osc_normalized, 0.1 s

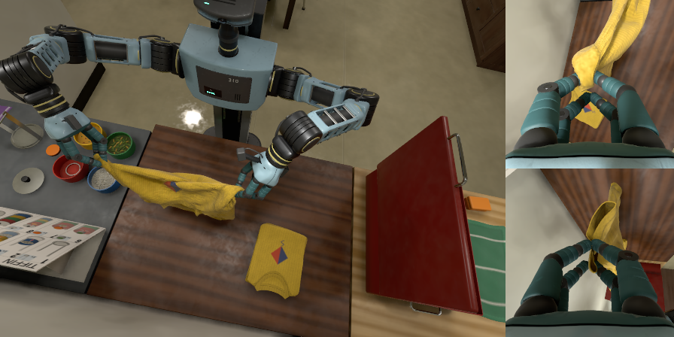R 525 -236 1183, 43 45 -79, -89 36 -27, 0, tips 19 -4 130, 19 9 133, -19 8 132, -19 -8 133. L 526 154 1182, 43 -39 -82, -90 -25 -35, 0, tips 20 6 131, 19 -11 132, -19 -3 132, -19 6 132. Base. Camera 711 149 1783, -39 2 -92, -19 98 10

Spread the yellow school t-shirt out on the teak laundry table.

[0.003, -0.006, -0.002, 0.000, 0.000, 0.000, 1.00, 0.000, 0.000, 0.000, 0.000, 0.000, 0.000, 0.000, 0.000, 0.000, 0.000, 0.000, 0.000, 0.003, -0.006, 0.000, 0.000, 0.000, 0.000, 1.00, 0.000, 0.000, 0.000, 0.000, 0.000, 0.000, 0.000, 0.000, 0.000, 0.000, 0.000, 0.000, 0.000, 0.000, 0.000]
